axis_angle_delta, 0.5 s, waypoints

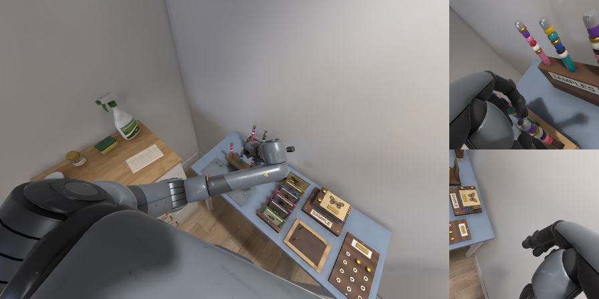R 254 -682 1361, -26 -12 -96, 93 24 -28, 96, tips 17 -13 122, 29 106 123, 6 107 125, -18 107 121. L 544 56 958, 0 1 -100, -70 -72 0, 10, tips 17 -28 107, 26 -65 109, 6 -44 74, -13 -40 67. Base. Head 22 53. Camera 119 26 1559, 56 23 -80, 37 -93 0

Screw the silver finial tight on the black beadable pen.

right position: 0.0 0.1 0.1; thumb: 0.0 0.0 0.0; index: 0.0 0.0 0.0; middle: 0.0 0.0 0.0; ring: 0.0 0.0 0.0
left position: 0.2 0.2 0.0; rotation: 0.46 0.21 -0.86 0.2; gripper: 0.3; thumb: 0.0 -0.5 0.0; index: -0.1 0.5 0.0; middle: 0.0 0.0 0.0; ring: 0.0 0.0 0.0
base: 0.0 0.0 0.0
head: -0.1 0.0
